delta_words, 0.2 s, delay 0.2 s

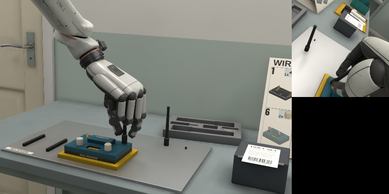R -43 315 915, 3 100 7, 91 0 -41, 5, tips 21 48 177, 22 86 178, 9 61 98, -13 57 88, -31 56 79. Base. Camera 396, 1 24 97, 100 -4 0

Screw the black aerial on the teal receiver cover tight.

R right 2 near 1 ccw 44 open 1t500500500i500499500m499502506r499500505l501500503 B500500500
